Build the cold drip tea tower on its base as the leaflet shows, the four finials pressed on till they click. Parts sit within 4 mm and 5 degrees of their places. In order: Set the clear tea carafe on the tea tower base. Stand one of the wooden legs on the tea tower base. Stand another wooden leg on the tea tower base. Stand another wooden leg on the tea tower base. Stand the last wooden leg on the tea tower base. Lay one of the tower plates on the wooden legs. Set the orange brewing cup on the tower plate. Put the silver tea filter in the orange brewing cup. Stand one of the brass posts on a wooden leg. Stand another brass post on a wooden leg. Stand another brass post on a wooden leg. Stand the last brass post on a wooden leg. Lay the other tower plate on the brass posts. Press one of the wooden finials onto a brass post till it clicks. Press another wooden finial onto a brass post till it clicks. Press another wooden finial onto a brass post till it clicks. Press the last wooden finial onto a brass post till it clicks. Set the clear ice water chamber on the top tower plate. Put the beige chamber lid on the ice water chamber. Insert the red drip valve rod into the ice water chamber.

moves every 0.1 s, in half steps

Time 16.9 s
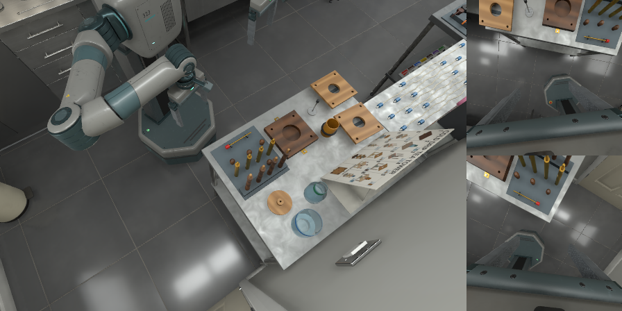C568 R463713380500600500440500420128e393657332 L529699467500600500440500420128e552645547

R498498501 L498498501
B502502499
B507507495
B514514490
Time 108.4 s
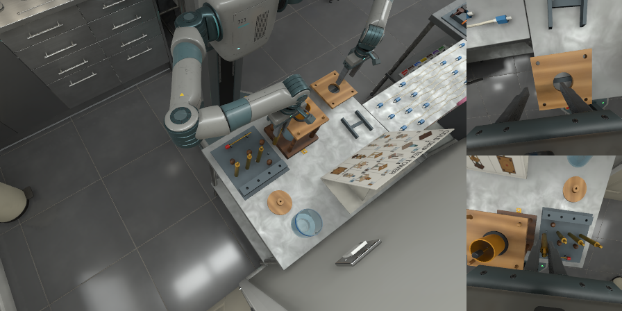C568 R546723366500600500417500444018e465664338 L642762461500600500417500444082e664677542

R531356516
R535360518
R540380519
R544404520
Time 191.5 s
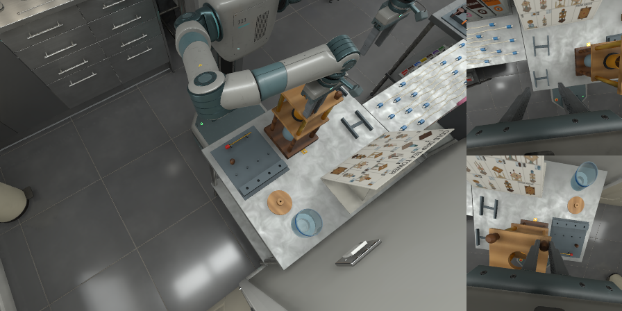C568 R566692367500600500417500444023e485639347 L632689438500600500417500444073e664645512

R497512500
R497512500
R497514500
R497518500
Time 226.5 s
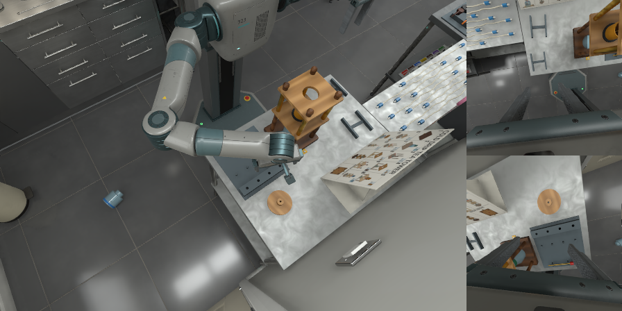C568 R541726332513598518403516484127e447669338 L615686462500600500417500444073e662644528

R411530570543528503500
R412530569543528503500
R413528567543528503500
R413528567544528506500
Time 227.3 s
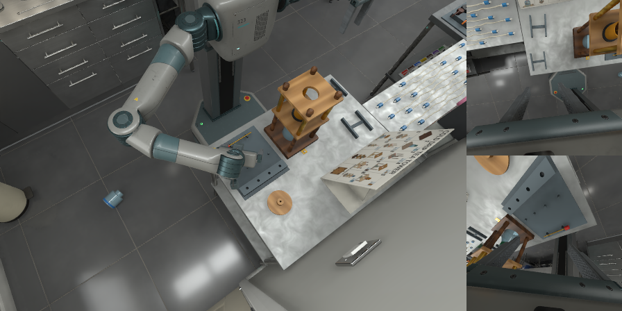C568 R511736354522578558403509524127e417681347 L615686463500600500417500444073e662644528

R422522559539526505500e417516545
R438518548532522504500
R455512536523516503500
R474506520
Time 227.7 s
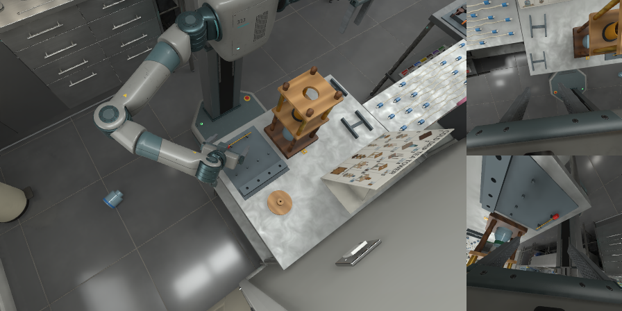C568 R500740363529567569407501538127e405683354 L615686463500600500417500444073e662644528

R487502510507504500500
R496500505
hold
hold
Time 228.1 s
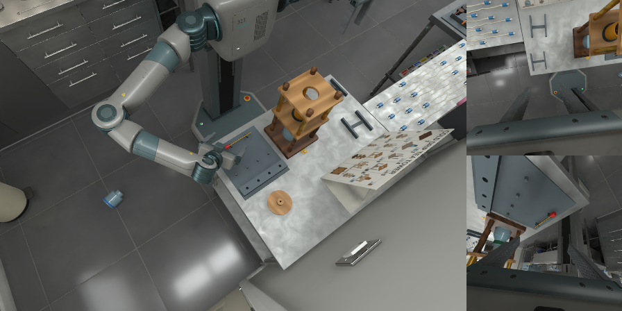C568 R498740364530564570408500540127e403684355 L615686462500600500417500444073e662644528

hold
hold
R502498501 L500500503
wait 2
R500498503 B499499500
B498494498
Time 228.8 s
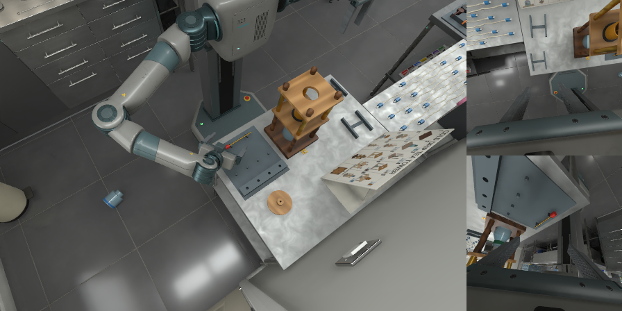C568 R499740364530564570408500540127e403684355 L615686462500600500417500444073e662644528

B496487496
B493480493
B491473491
B489467489
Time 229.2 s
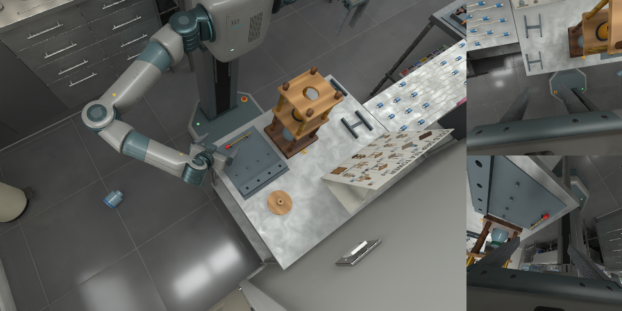C568 R489740362531565570409499541127e393684354 L607686459500600500416500446073e655644523

B486461488
B484456486
B482450484
L496496502 B481446482
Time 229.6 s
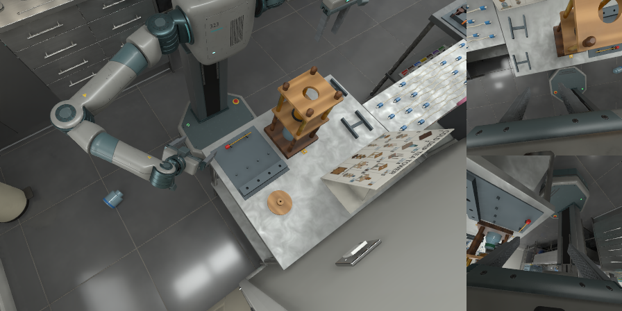C568 R465740358534564568411499545127e369684354 L587686450500600500414500449073e637644512

B479441481
B478438480
B477435479
B476433478
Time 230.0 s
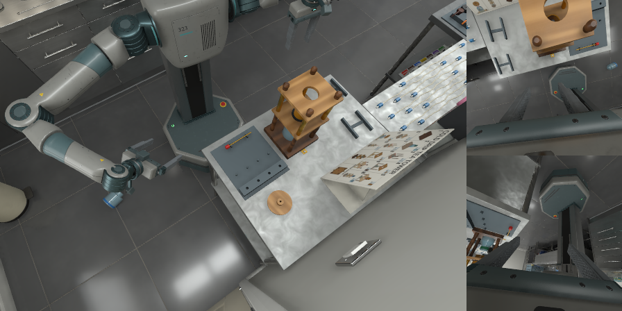C568 R430740354538564566413500550127e334684356 L557686438500600500411500454073e611644498

B475431477
B475430477
B475430477
B475430477
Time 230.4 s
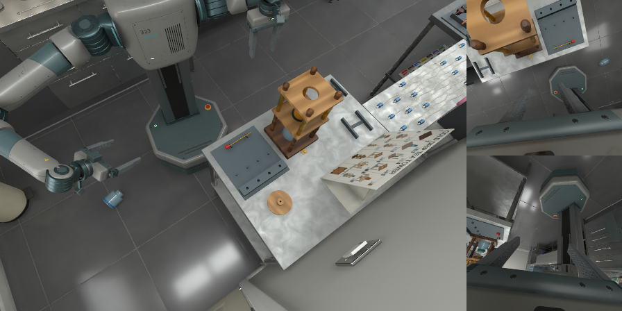C568 R390740351543564564417500556127e295684360 L523686427500600500408500461073e581644483

B475431478
B475433478
B476436479
B478439480
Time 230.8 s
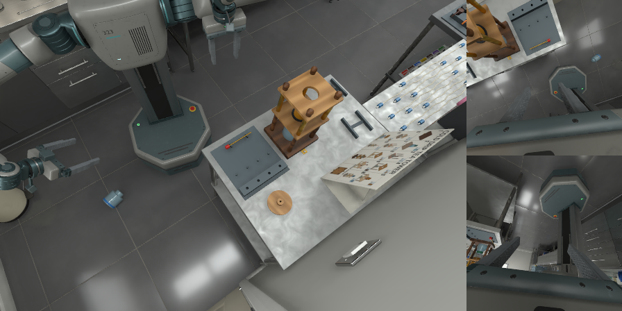C568 R352740352547564561421500561127e257684367 L489686419500600500406500467073e551644471

B480442481
B481446482
B483451484
B485457486
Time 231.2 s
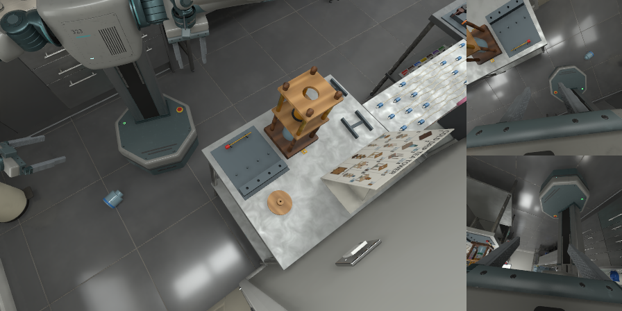C568 R321740354550564558424500565127e227684374 L461686414500600501404501472073e526644463

B487462488
B489468490
B491474492
B493481493
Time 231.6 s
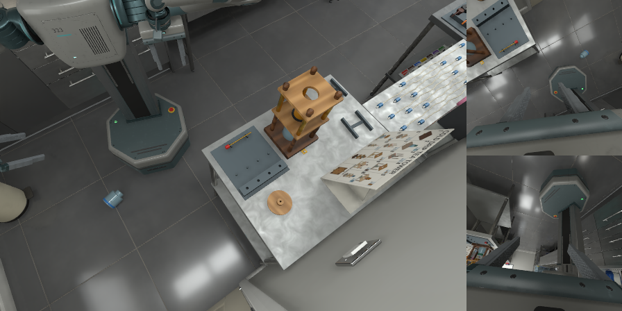C568 R302740356552564557426500567127e209684379 L444686412500600500403501475073e511644459

B496488496
hold
hold
hold
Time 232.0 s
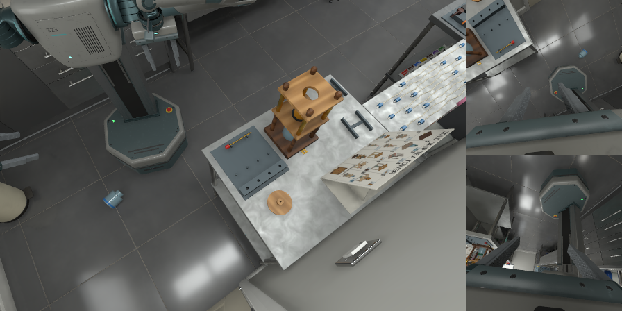C568 R298740357552564556427500568127e206684380 L441686411500600500403500475073e507645458

hold
hold
hold
hold
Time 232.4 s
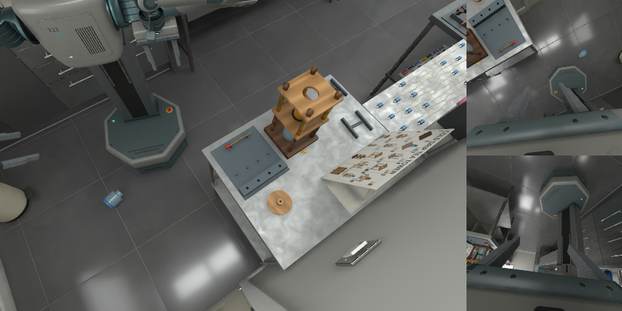C568 R298740357552564556427500568127e206684380 L441686411500600500403500475073e507644457

L501500503
hold
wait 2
E501500
E513500
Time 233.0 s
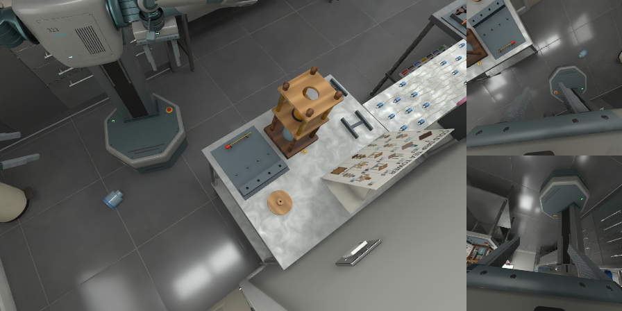C568 R298740357552564556427500568127e206684380 L441686411500600500403500475073e507644458

E536501
E568502
E601503
E628505
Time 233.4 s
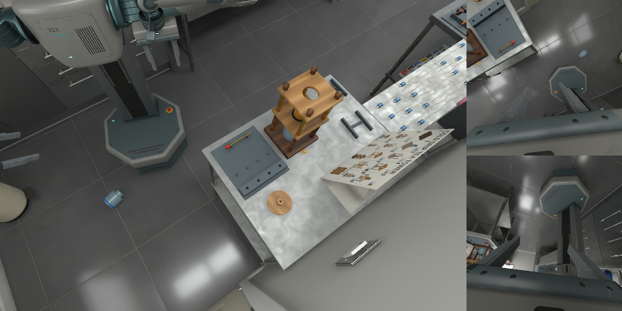C568 R298740357552564556427500568127e206684380 L441686411500600500403500475073e507644458

E648505
E658506
E659506
E648505
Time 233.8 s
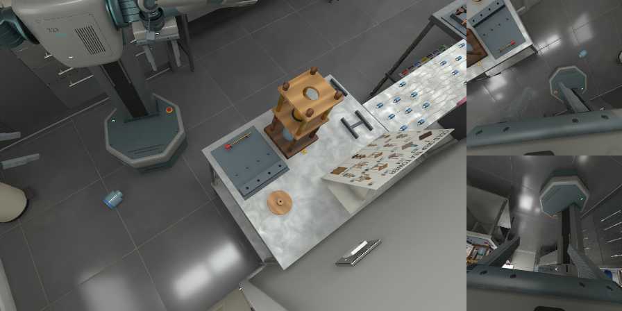C568 R298740357552564556427500568127e206684380 L441686411500600500403500475073e507644458

E629505
E600504
E566502
hold
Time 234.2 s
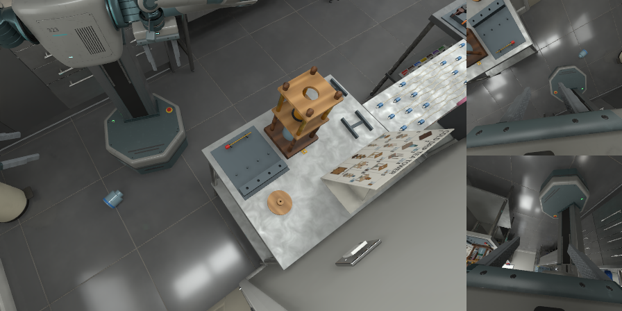C568 R298740357552564556427500568127e206684380 L441686411500600500403500475073e507644458

hold
hold
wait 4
R500500502 L500500502
R500504502e503508496 L500506502e500508498
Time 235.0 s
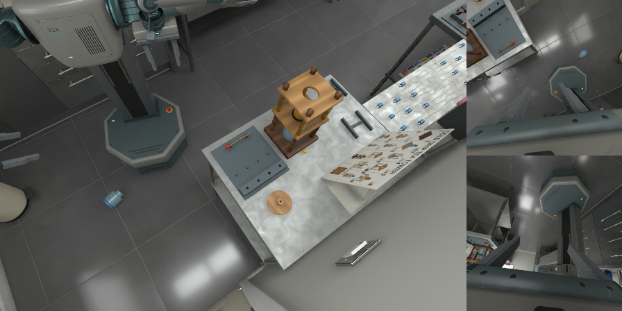C568 R298740357552564556427500568127e205684380 L441686411500600500403500475073e507644458

R500512502e503516496 L500512502e500514498
R500522502e503524496 L500522502e500524498
R500530502e503532496 L500530502e500532498
R500538502e503540496 L500538502e500542498
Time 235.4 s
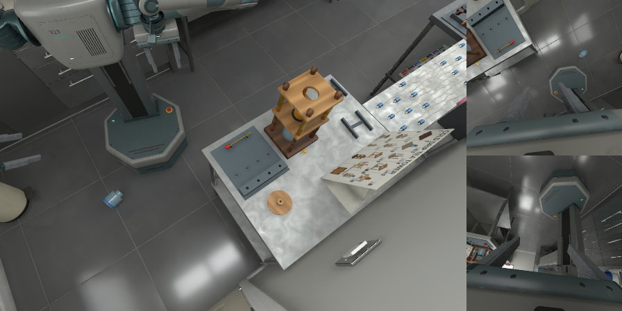C568 R298743357552564556427500568127e206687380 L441689411500600500403500475073e507647457

R502546502e503550496 L501546504e500550498
R502554502e503556496 L501554504e500554498
R500560502e503558496 L500562502e502558498
R500562502e503558496 L500564502e502560498
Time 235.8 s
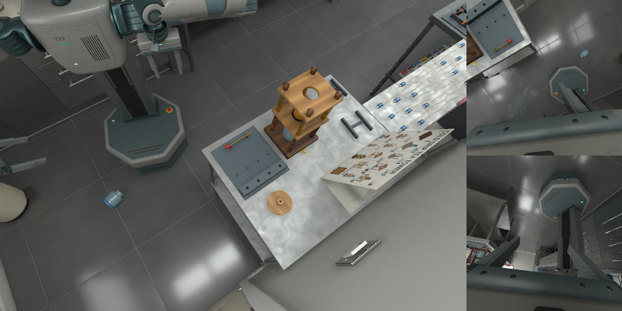C568 R298752357552564556427500568127e206695380 L441698411500600500403500475073e507656458

R500562502e503558496 L500562502e500560498
R500560502e503560496 L500558502e500560498
R500560502e502560498 L500558502e500560498
R500554502e502558498 L500554502e500558498
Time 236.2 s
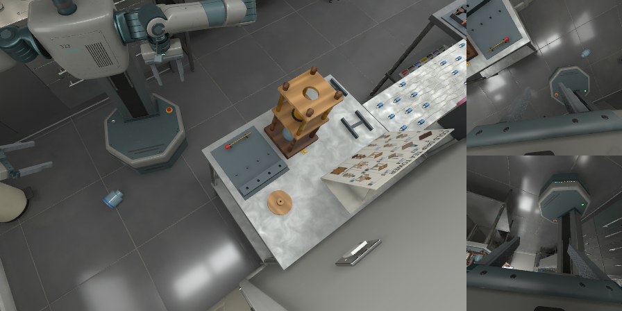C568 R298762357552564556427500568127e206704380 L441708411500600500403500475073e508665458

R500552502e502558498 L500554502e500556498
R500552502e502556498 L500554502e500556498
R500552502e502556498 L500554502e500556498
R500554502e502556498 L500554502e500558498
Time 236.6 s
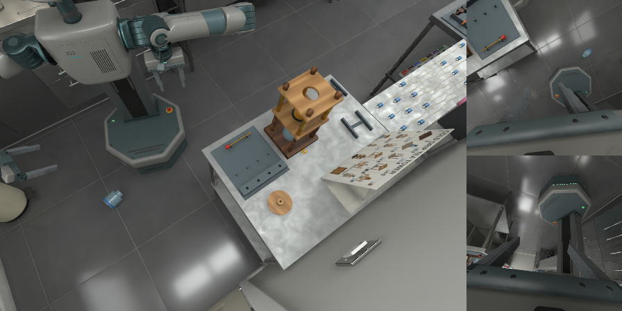C568 R298771357552564556427500568127e206713380 L441717411500600500403500475073e508674458

R502556502e502558498 L500556502e500560498
R500560502e502562498 L500558502e500560498
R500558502e502560498 L502558502e500560498
R500554502e502558498 L502556502e500556498
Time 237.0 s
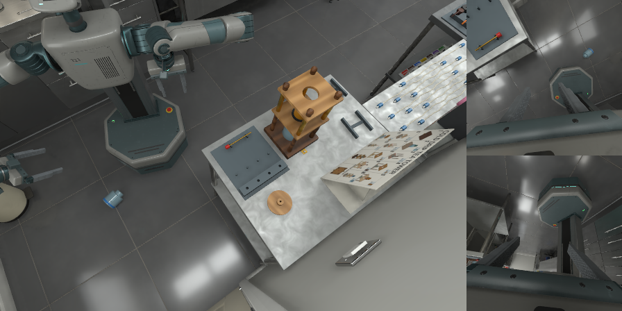C568 R298781357552564556427500568127e206723380 L441726411500600500403500475073e508684457

R500548502e502552498 L500550502e500552498
R502548502e503552496 L500548502e500552498
R502552502e503554496 L500552502e500554498
R500554502e503556496 L500554502e500556498
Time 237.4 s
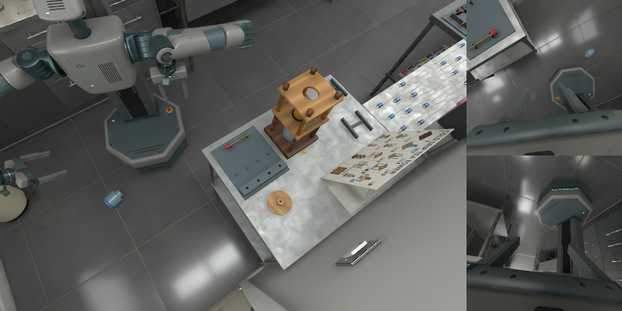C568 R298789357552564556427500568127e206731380 L441735411500600500403500475073e508692457

R500554502e502556498 L500554502e500556498
R500552502e502556498 L500554502e500556498
R500552502e502554498 L500552502e500554498
R500552502e502554498 L500552502e500554498
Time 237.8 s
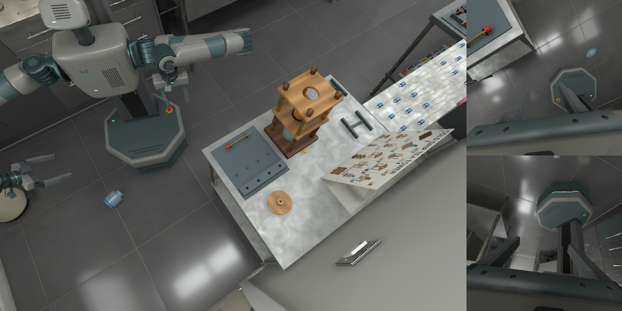C568 R298798357552564556427500568127e206740380 L441744411500600500403500475073e508701457

R500550500e502554498 L500550502e500554498
R500552500e502554498 L500554502e500556498
R500552502e502554498 L500552502e500554498
R500552502e502552498 L502552502e500554500
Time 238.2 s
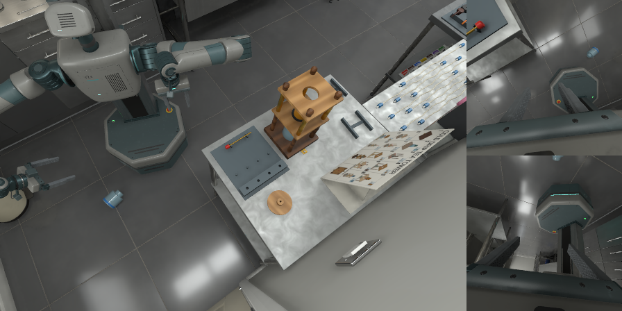C568 R298807357552564556427500568127e206749380 L441753411500600500403500475073e508710457

R500552502e502554498 L502552502e500554500
R500552502e502556498 L500554502e500556500
R500556502e502558498 L500556502e500558498
R500556502e502558498 L500556502e500558498
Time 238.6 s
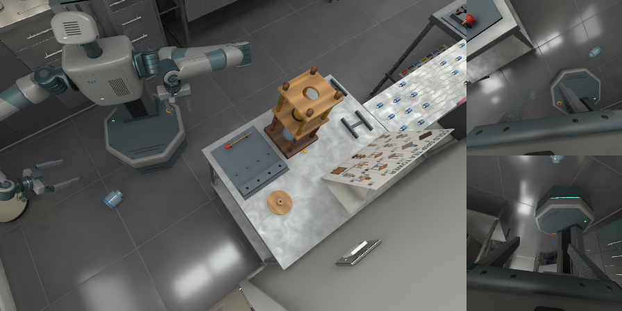C568 R298814357552564556427500568127e206758380 L441760411500600500403500475073e508719458

R500554502e502556498 L500552502e500556498
R500552500e502556498 L500552502e500556498
R500552500e502556498 L500552502e500554498
R502550500e502554498 L500552502e500552498
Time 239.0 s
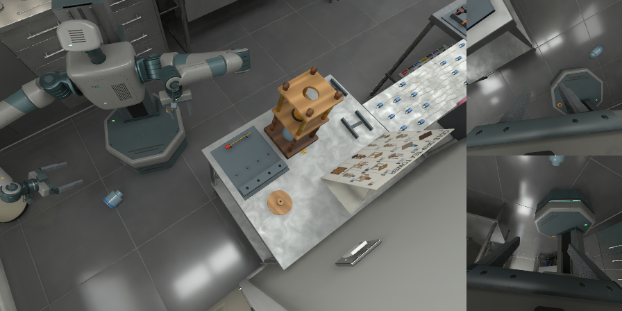C568 R298823357552564556427500568127e206767380 L441769411500600500403500475073e508728457

R502548502e502550498 L500548502e500550498
R502546502e502550498 L500548502e500550498
R500548502e502550498 L500548502e500550498
R500546502e500550498 L500548502e500550498
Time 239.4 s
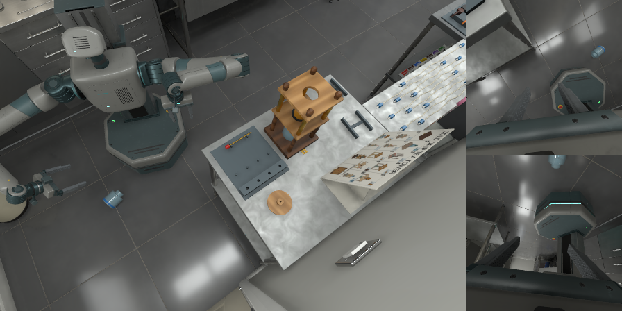C568 R298832357552564556427500568127e206775380 L441778411500600500403500475073e508736457

R500542500e500548498 L500544502e498548500
R500536500e500546498 L500536502e498544500
R500526502e500536498 L502526502e498536498
R500518502e500526498 L500518502e498524498
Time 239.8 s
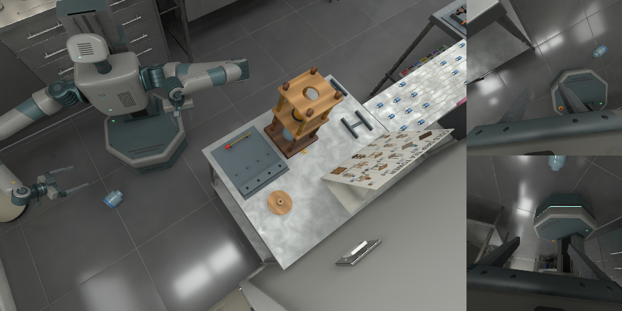C568 R298839357552564556427500568127e206782380 L441785411500600500403500475073e507743457

hold
hold
hold
hold
R500504500 L502504502
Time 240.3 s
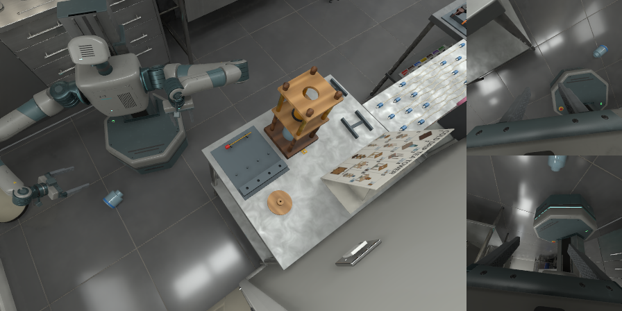C568 R298840357552564556427500568127e206784380 L441786411500600500403500475073e507744457

R500512500e502514498 L502512502e500514498
R500526502e502528498 L502526502e500528498
R500544502e502542498 L500544502e500544498
R500558502e502554498 L500558502e500556498
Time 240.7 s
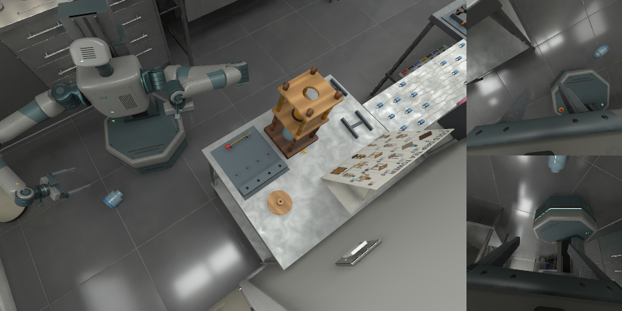C568 R298845357552564556427500568127e206787380 L441791411500600500403500475073e507748457

R500564500e502560498 L500566502e500562498
R500562500e502560498 L500562500e500560498
R500558502e502558498 L500558500e500558498
R500554502e502556498 L500554502e500556498
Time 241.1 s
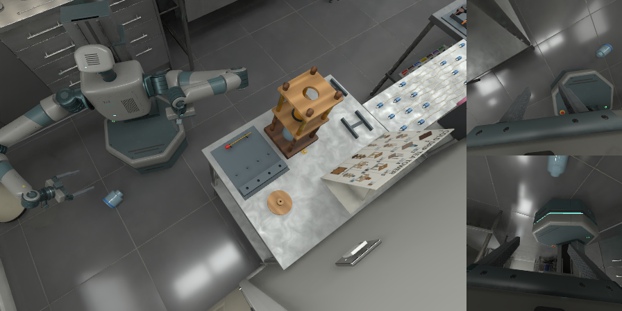C568 R298854357552564556427500568127e206796380 L441800411500600500403500475073e508757457

R500554502e502556498 L500552502e500554498
R500550502e502552498 L500550502e500552498
R500548502e502552498 L500550502e500550498
R500544500e502548498 L500546502e500548498
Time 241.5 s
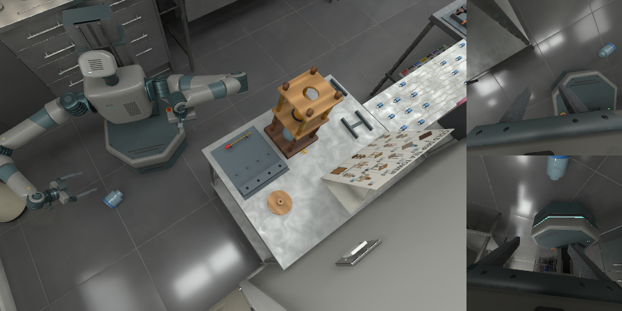C568 R298864357552564556427500568127e206805380 L441809411500600500403500475073e508766457

R500544500e502546498 L500544502e500546500
R500544500e500546498 L500544500e498548500
R502548502e500552498 L500548500e498552500
R500546502e500556500 L500548500e498554498
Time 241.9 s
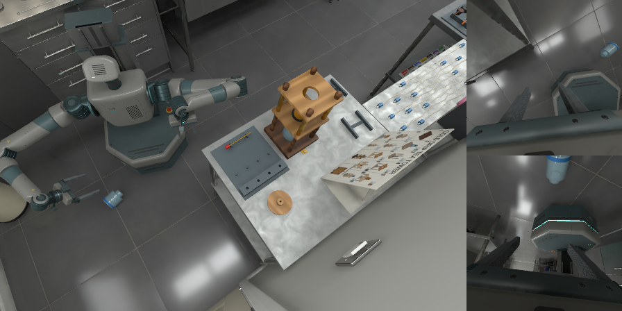C568 R298871357552564556427500568127e206812380 L441817411500600500403500475073e508774457

R500538502e500548500 L500538502e498546498
Re500532500 L500522502
hold
hold
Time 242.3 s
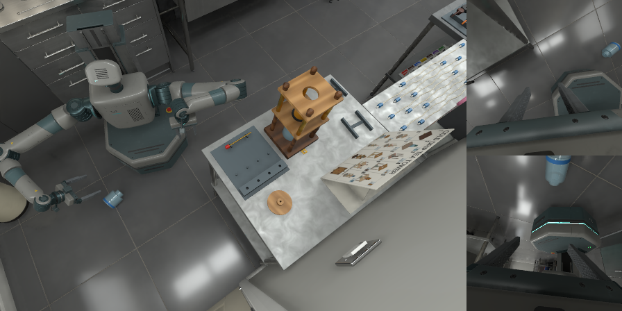C568 R298875357552564556427500568127e206819380 L441821411500600500403500475073e507779457

hold
hold
R498516498
R493534495
R485568490500498500500
